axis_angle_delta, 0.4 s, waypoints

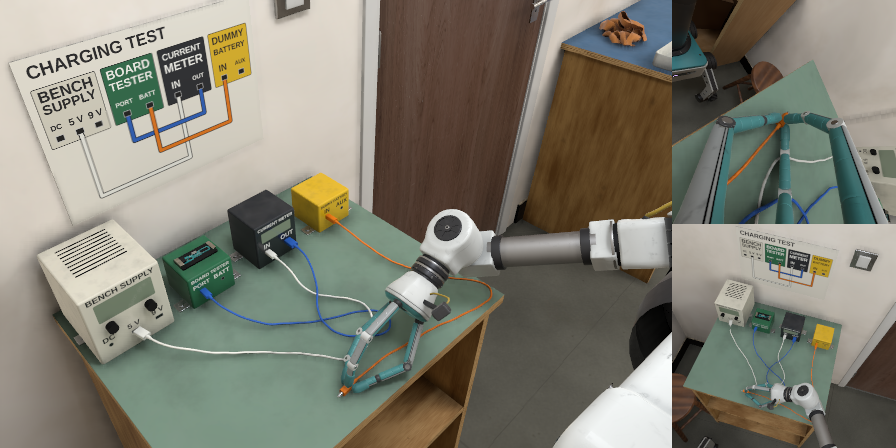R 425 -82 814, -8 85 -53, 84 34 43, 6, tips 0 -11 199, 5 3 198, -9 7 199. Camera 13 280 1593, 60 -49 -64, -64 -77 -1

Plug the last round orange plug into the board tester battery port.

position: 1.0 0.3 5.2; rotation: 0.43 -0.02 -0.90 8.6; gripper: 0.0; thumb: 0.0 0.3 -0.1; index: 0.0 0.0 0.0; middle: 0.4 -0.4 -0.2
